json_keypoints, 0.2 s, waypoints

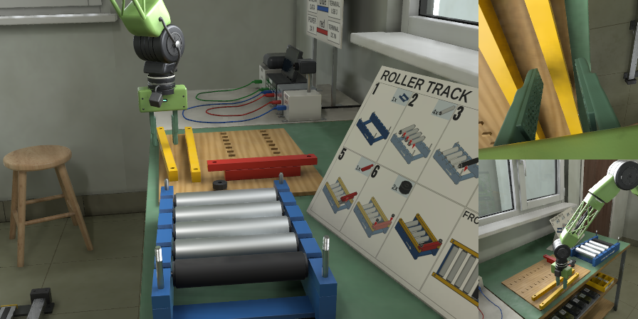R 906 273 39, -1 0 -100, -89 45 1, 38. Base. Camera 248 -837 434, 59 74 -32, 78 -63 -2
{"arm": {"points": [906.6, 272.9, 158.9, 931.7, 260.0, 38.8, 880.0, 285.9, 39.1]}, "base": [0.0, 0.0, 0.000]}

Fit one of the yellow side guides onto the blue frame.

{"arm": {"points": [906.2, 272.7, 140.3, 931.7, 259.8, 20.2, 879.9, 285.8, 20.4]}, "base": [0.1, 0.0, 0.000]}
